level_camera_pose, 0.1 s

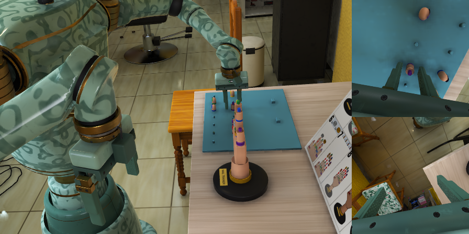R -145 419 464, 0 100 0, 36 0 93, 110. L 133 687 1164, 2 100 -2, -99 2 10, 34. Base. Camera 1463, -6 52 85, 99 11 0
R464605366500600500536500593110 L533672541502600498401502510034 B500500500

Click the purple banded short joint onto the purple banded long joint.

L533672541502600498401502510000
